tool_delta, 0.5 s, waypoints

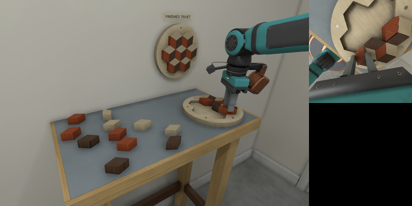R 280 294 594, 0 100 0, -3 0 100, 29. Camera 342, 1 44 90, 100 -2 0

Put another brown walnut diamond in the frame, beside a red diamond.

R501500493500500500515
